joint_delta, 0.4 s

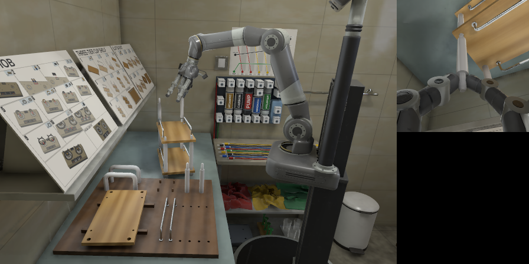R joints 1 16 -12 83 -13 76 -123, 671 -88 352, 29 2 -96, 5 100 4, 6, tips 0 -16 175, 30 99 175, 0 13 177, -30 108 171. Torso joints 694. Camera 68 1226 647, 34 -88 -33, -93 -37 3

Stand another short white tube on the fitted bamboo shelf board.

R498501502531509460514494t500507497i500500500m500488495r500500500
